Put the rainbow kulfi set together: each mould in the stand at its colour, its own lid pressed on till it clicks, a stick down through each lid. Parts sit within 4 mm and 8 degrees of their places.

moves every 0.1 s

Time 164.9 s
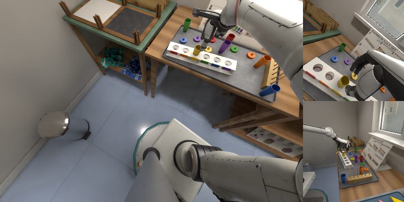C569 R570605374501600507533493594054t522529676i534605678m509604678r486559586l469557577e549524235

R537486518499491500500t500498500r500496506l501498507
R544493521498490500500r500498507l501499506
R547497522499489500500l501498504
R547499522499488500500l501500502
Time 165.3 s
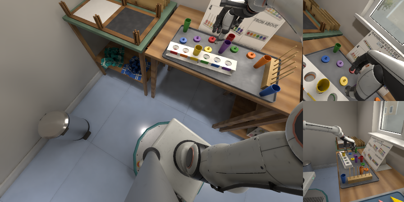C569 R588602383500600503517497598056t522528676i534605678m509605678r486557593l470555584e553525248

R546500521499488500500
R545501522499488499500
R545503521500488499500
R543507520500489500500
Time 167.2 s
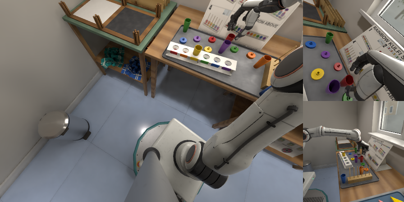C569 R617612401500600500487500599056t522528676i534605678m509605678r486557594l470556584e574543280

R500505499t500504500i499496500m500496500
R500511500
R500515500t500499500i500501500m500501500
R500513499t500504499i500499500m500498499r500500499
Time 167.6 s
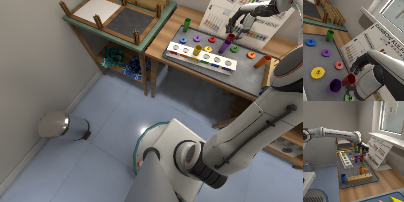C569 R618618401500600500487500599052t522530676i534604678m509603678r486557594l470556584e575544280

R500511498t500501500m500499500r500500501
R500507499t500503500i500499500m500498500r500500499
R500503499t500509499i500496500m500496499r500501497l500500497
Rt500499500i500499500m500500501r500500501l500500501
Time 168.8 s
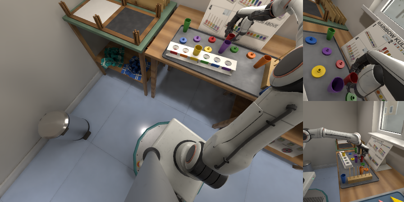C569 R617621401500600500487500599033t522539677i534592678m509594678r486557594l470556585e575544280

R500497499t501516496i499493498m500494497r500500496l501500496
R499486499500501500500t501518495i499491498m500492497r500500496l501501496
R498472499500502500500r500500496l501501496
R492459498500503500500t501515496r500500496l501501496
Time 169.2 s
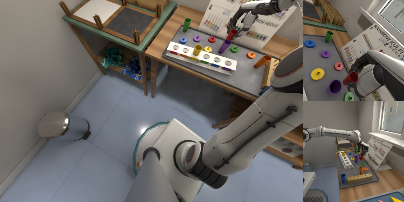C569 R617613401500600500489500599029t522542676i534592678m509593677r486557588l470557579e574543279

R485456496500504500500r500500496
R476460495500506500500t501513497i499492498m499492498r500501496l500501497
R468469494500507500500i499493498m499493498r499501496l500501497
R459483492500507500500t501512497r499501496l500501497
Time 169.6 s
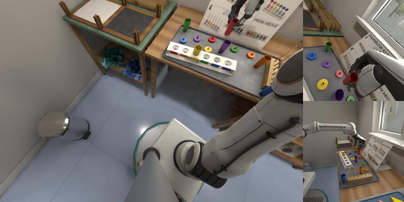C569 R607599399500600501497499600029t522542676i534591678m509593677r486558584l470558575e567538274

R453492490500508500500t501511497m500494498r499501497l500501497
R448497490499509500500i499494499r500502498l500501498
R447498490499509500500t500510498i499495499m500495499r500502498
R447499490500508500500
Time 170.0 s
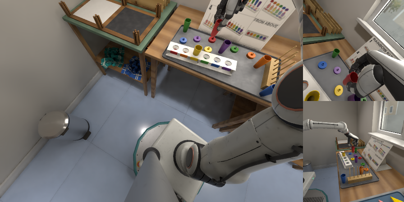C569 R583597395500600500512500599030t522541676i534591678m509593678r486560580l469559573e557531263

R447498489500508500500r499502499
R446498489500509500500t500509498
R446499490500509500500t500508498i499496499m500496498
R446501490499508501500t500507498
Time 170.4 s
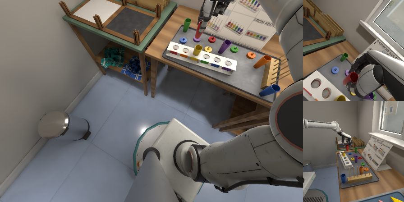C569 R561595388501600501525499597030t522541676i533592678m509593678r485561580l469559572e550526252

R447503490499507501500m500497499
R449509490499507501500
R453513490500507500500t500509498m500496499
R466519493500505500500t501510498i500495499
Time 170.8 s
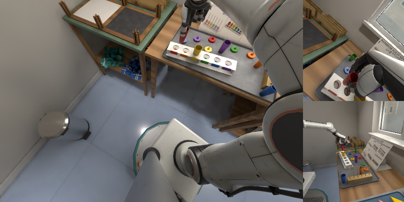C569 R540599385501600501536499593030t521541676i533592678m509593678r485561580l469559572e547525249

R479521496499503501500m500495499
R491515498499502501500
hold
R501499499500500501500
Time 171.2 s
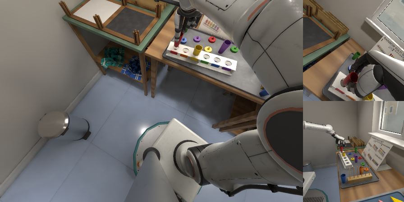C569 R536605384501600500538500592030t522541676i534591678m509593678r485561580l469559572e546526250

R501499499t500508498m500496498
R500500499t500507499i499496499
R499502498502500498500
R498507498504500496500
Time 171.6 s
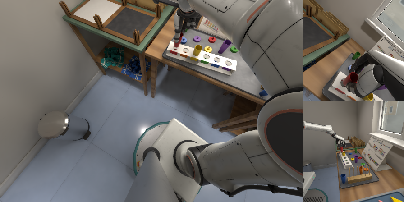C569 R536606384502600502538498592030t522541677i534591678m509593678r485561580l469559572e545526250

R498515498t500507498m500497499
R499520499t500506498i499497499
R500520499
R500515499t500507498
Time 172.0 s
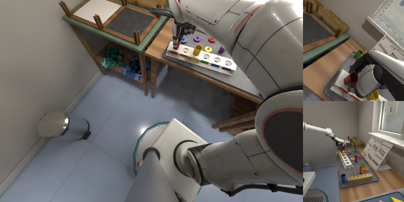C569 R535614384504600503538496592030t521540676i533591678m509593678r485561580l469559572e545526251

R500510499t501510498i500496499m500496499
R500506499t501511498i500495499m500495499
Rt501512497i499494498m500495498
hold
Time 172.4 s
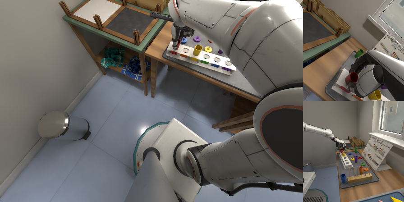C569 R535616384504600503538495592029t522542676i534591678m509593678r485561580l469559572e545526251

Rt500509498i499495499m500495498
hold
R501500499t500510498i499494499
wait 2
R502501499
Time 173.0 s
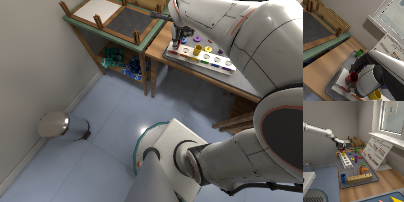C569 R535616384504600503538495592029t522541676i534591678m509593678r485561580l469559572e545526251

Rt500508498i499496499m500496499
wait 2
Rt500504499i500498499m500498499
R501500499t500500501i500499500m500499500
Rt500499500i500501500m500501500
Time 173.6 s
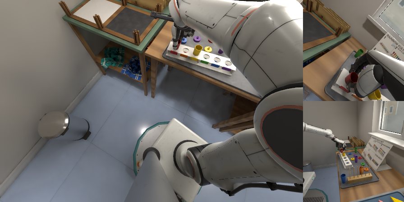C569 R536616384504600503538495592031t521540677i534592678m509593678r485561580l469559572e545526251

R501498499t500499500i500502500m500502500
R500487499t500498499i500503500m500503500
R501475501t500497500i500503500m500503500
R504470508t500492500i500509500m500508500r500499502l501498503
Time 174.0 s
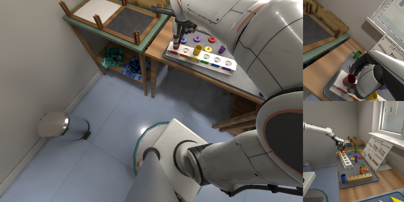C569 R536610384504600504538495592038t521537676i534596678m509597678r485561580l469559573e545526250

R509472517t500490500i500510500m500509500r500497509l501496505
R515480531r500499507l500499506
R520488541499500501500r500499503l500499504
R522495546r500500503
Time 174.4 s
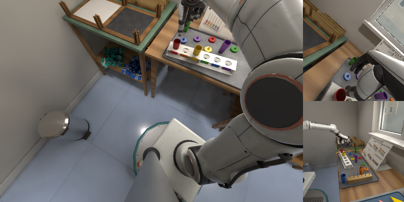C569 R543602399503600502538498592056t521528676i534605678m509605678r486558587l469556579e545528261

R523498548500500501500l501500502
R523501549500500501500r500500503l501500502
R523502548r500500503l501500502
R522506547501500501500r500500503l500500502
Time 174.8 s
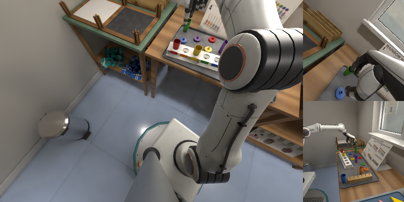C569 R551606423501600499538500593056t521528676i534605678m509605678r486558591l469556582e546541284

R520509542l500500503
R516515533r500499502
R511517521502501501500l501500502
R505511509
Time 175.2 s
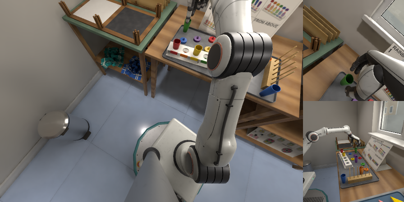C569 R557613435499600499539501592056t521528676i534605678m509605678r486557594l469556585e548554299

R502502502501500500500
hold
hold
hold
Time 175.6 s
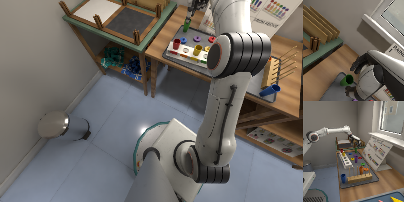C569 R557613435500600499538501592056t521528676i534605678m509605678r486557594l470556585e549554300

hold
R499498499
R499497499
hold
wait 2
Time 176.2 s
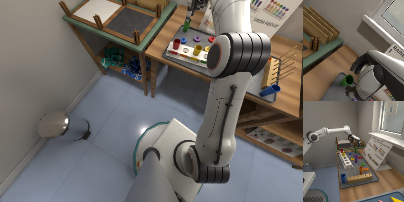C569 R557612435500600500538501592056t521528676i534605678m509605678r486557594l470556585e548554300

R501505499t500504500i500496500m500496500
R501512499t501506499m500497499r500500499l500500499
R501515499t500501500i500498500m500498500r500499500l500499500
R500513499t500502500i500498500m500498500r500500499
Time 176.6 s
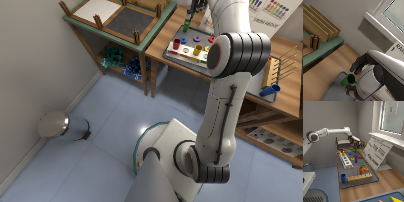C569 R557617436500600499538501592049t522532676i534601678m509602677r486557593l469556584e549554300

R500510499t500510499i499494499m500494499r500501497l501500497
R500508499t500499500i500499500m500499500r500500501l501500500
Rt500497500i500502500r500500502
Rt500495501r500500502
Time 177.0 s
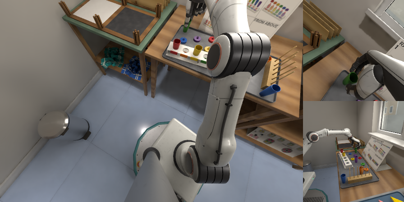C569 R557621436500600499538501592046t522533676i533600678m509600678r486557594l470555584e549554300

Rt500499501
R500499498
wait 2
Rt500503500i500498500m500498500
Rt500506500i500492500m500492500
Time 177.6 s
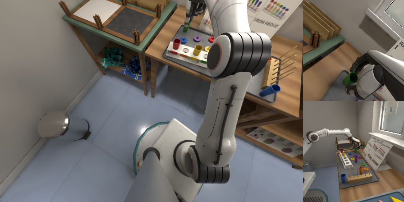C569 R557621436500600500538501592045t522534677i533600678m509600678r486557594l470555585e549554300

Ri500490500m500495500
Rt500505500i500495500m500495500
Rt500504500i500497500m500496500
Rt500503499m500499499
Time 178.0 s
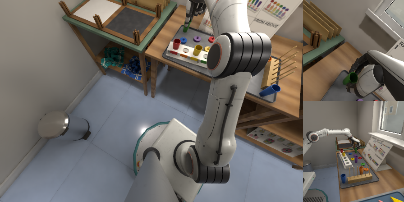C569 R557621436500600500538501592032t522539677i534592678m509593678r486557594l470555585e549554300

Rt500509497i499494498m500497498r500500496l500501497
Rt501513497i499493498m500495498l501500496
R500496499t501511497r500500496l501501496
R501486498t501511498r500500496l501501496
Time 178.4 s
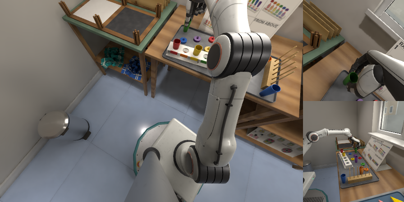C569 R557620436500600499538501592030t521541676i534592678m509592677r486557589l470556580e549554300

R501473496t501512497i499492498m500494498r500500496
R503463490r500501496l500501497
R505461483t501513497r500501496l500501497
R508464475i499492498r500501496l500501497
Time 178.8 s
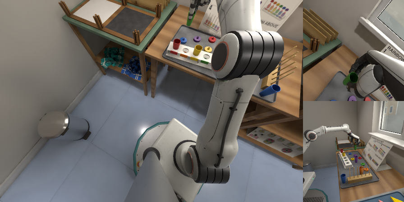C569 R559605431500600500538500592029t521541676i534591678m509592677r486558584l470558576e549550296

R510470467500500500500r499501496l500501497
R513475458
R515480452r499502498l500501498
R516487450
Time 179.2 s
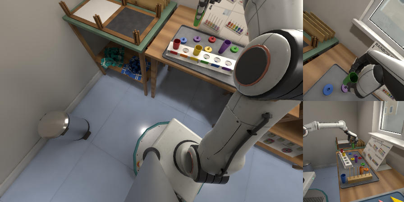C569 R565596413500600501538499592029t521541676i534591678m509592677r485559581l469559573e550538279

R516492448t502512497i499493498r500502498l500501499
R516496447
R516499448
R517503448m500496499
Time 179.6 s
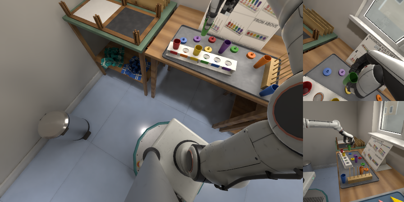C569 R572592388500600501538499592029t522540676i534591678m509592677r486561579l469560572e551527254

R516506448t501511498
R515512451
R513518458
R510524472
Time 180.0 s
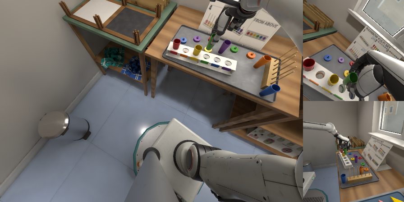C569 R578599369500600501538499592030t522540676i534591678m509592677r486561579l469560572e549524236

R506525484t501510498i499494499
R502517493t501509498m499497499
R501504497
Rt501508498i499495498
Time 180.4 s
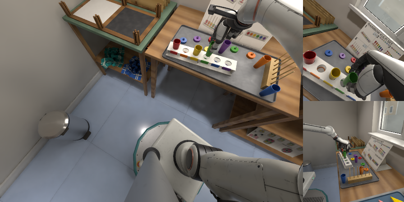C569 R579604366500600500538500592030t522540676i534591678m508592677r486561579l469560572e549524234

Rt501507498m500498499
hold
Rt501508498i499495499
R500500500t501512498i499493499m500496499
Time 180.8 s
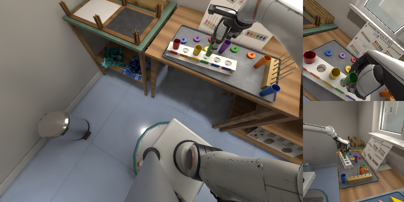C569 R579604366500600500538500592030t522540676i534591678m508592677r486561579l469560572e549524234

Rt501513497i499492498m500495499
R501500499
hold
Rt501511498
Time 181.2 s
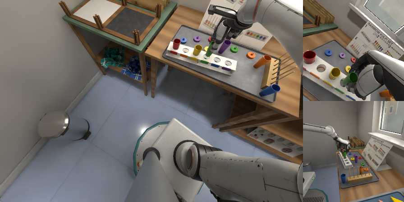C569 R579605366500600500538500592029t522541676i534591678m509592678r486561579l469560572e549524234

Rt501510498i499493499m500496499
R500502499501500500500t501509498i499494499m500497499
R499506499t501508498
R499512499501500500500t500507498i499495498m500498499
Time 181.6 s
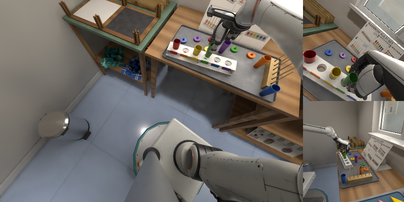C569 R579607366500600501538499592030t522540677i534591678m509592678r486561579l469560572e549524234

R499517500t500506499i499496499
R500518499t500506499m500499500r500500501l501499501
R500516499t501508499i499495499m500498500
R500512499
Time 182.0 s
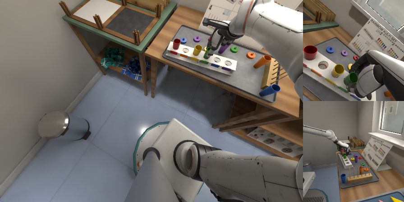C569 R579614366500600501538499592030t521540677i534591678m509592678r486560580l469559573e549524236

R500508499t501506499
R500504499t501505499i499496499m500498499
Rt501504499m500499499r500500501l501500502
Rt501503499i500497499r500499503l501499503
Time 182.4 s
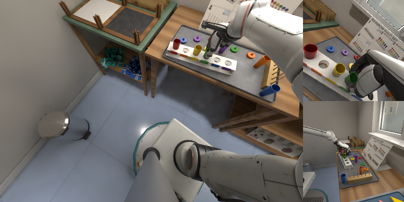C569 R579616367500600501538499592031t522539677i533591678m509592678r486560581l469559574e549524236

Rr500499504l501499503
Rt500505499i499496499l501499502
Rt500503500i499498500r499500500l501500500
Rt500500501i499500500m500500501r500501498l500501498
R501499499t500499500i500501500m500501500
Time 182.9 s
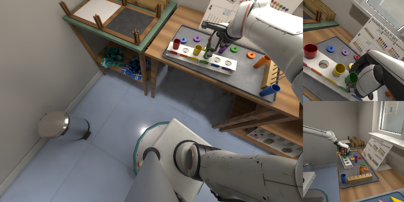C569 R579616367500600501538499592032t522539677i533591678m509592678r486560584l469558576e549524236

Rt500498500i500502500m500502500
R500493499t500498500i500503500m500503500
R500484499t500497500i500503500m500503500
R503477501t500492500i500509500m500508500r500498504l500499502
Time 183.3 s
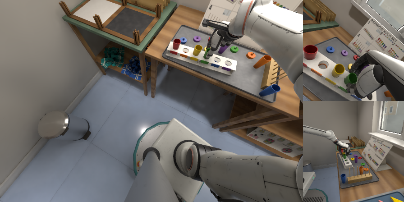C569 R579613366500600501538499592037t521536677i533594678m509595678r486560583l469559575e549524235

R508475504t500491500i500511500m500509500r500498506l500500504
R517480510r499500505l501498507
R529487517m500504500r499501505l500499504
R537494522r500500503l500500502
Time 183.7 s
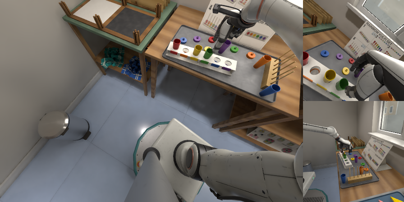C569 R584605370500600501538499592055t521528677i533605678m509604678r486559589l469557580e551524240

R540498523r500500503l500500502
R539501523500501499500r500499502
R539505523
R532509519r500499501l501499501
